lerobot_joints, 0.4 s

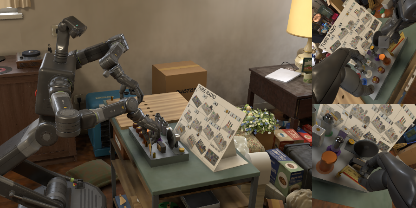R joints 98 84 -89 123 63 -59 44, 472 -360 102, 0 0 -100, 100 2 0, 0, tips 15 39 124, 23 54 125, 6 52 125, -10 40 61, -21 40 55. L joints 123 -8 -86 98 73 -86 88, 397 -189 233, 2 0 -100, -94 34 -2, 60, tips 15 -9 124, 24 -84 125, 7 -84 125, -10 -40 66, -21 -40 59. Torso joints 164. Base. Camera 242 -2029 1006, 14 91 -39, 99 -15 1
{"right_j1.pos": 97.9, "right_j2.pos": 84.2, "right_j3.pos": -89.5, "right_j4.pos": 122.6, "right_j5.pos": 63.2, "right_j6.pos": -59.5, "right_j7.pos": 44.3, "right_grip.pos": 0, "right_thumb_x.pos": 15.4, "right_thumb_y.pos": 39.0, "right_thumb_z.pos": 124.2, "right_index_x.pos": 23.0, "right_index_y.pos": 53.7, "right_index_z.pos": 125.2, "right_middle_x.pos": 6.5, "right_middle_y.pos": 52.3, "right_middle_z.pos": 125.3, "right_ring_x.pos": -9.8, "right_ring_y.pos": 40.2, "right_ring_z.pos": 61.4, "right_little_x.pos": -20.6, "right_little_y.pos": 39.7, "right_little_z.pos": 54.8, "left_j1.pos": 122.6, "left_j2.pos": -7.8, "left_j3.pos": -86.4, "left_j4.pos": 98.1, "left_j5.pos": 72.8, "left_j6.pos": -86.0, "left_j7.pos": 88.1, "left_grip.pos": 62, "left_thumb_x.pos": 15.3, "left_thumb_y.pos": -9.1, "left_thumb_z.pos": 124.1, "left_index_x.pos": 23.7, "left_index_y.pos": -83.7, "left_index_z.pos": 124.8, "left_middle_x.pos": 6.8, "left_middle_y.pos": -84.4, "left_middle_z.pos": 125.1, "left_ring_x.pos": -9.6, "left_ring_y.pos": -40.2, "left_ring_z.pos": 65.7, "left_little_x.pos": -21.1, "left_little_y.pos": -39.5, "left_little_z.pos": 59.0, "t1.pos": 164.1, "forward.pos": 0.0, "left.pos": 0.0, "turn_left.pos": 0.0}

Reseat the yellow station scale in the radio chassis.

{"right_j1.pos": 99.7, "right_j2.pos": 84.7, "right_j3.pos": -87.1, "right_j4.pos": 122.6, "right_j5.pos": 67.1, "right_j6.pos": -61.6, "right_j7.pos": 40.9, "right_grip.pos": 0, "right_thumb_x.pos": 17.2, "right_thumb_y.pos": 55.2, "right_thumb_z.pos": 118.3, "right_index_x.pos": 21.6, "right_index_y.pos": 46.6, "right_index_z.pos": 122.5, "right_middle_x.pos": 5.4, "right_middle_y.pos": 43.5, "right_middle_z.pos": 120.3, "right_ring_x.pos": -9.8, "right_ring_y.pos": 41.1, "right_ring_z.pos": 57.7, "right_little_x.pos": -20.7, "right_little_y.pos": 39.7, "right_little_z.pos": 52.2, "left_j1.pos": 122.6, "left_j2.pos": -7.8, "left_j3.pos": -86.4, "left_j4.pos": 98.1, "left_j5.pos": 72.8, "left_j6.pos": -86.0, "left_j7.pos": 88.1, "left_grip.pos": 63, "left_thumb_x.pos": 15.4, "left_thumb_y.pos": -9.2, "left_thumb_z.pos": 124.1, "left_index_x.pos": 23.6, "left_index_y.pos": -83.9, "left_index_z.pos": 124.8, "left_middle_x.pos": 6.7, "left_middle_y.pos": -85.1, "left_middle_z.pos": 125.0, "left_ring_x.pos": -9.7, "left_ring_y.pos": -40.1, "left_ring_z.pos": 65.4, "left_little_x.pos": -20.9, "left_little_y.pos": -39.5, "left_little_z.pos": 59.0, "t1.pos": 164.1, "forward.pos": 0.0, "left.pos": 0.1, "turn_left.pos": 0.0}
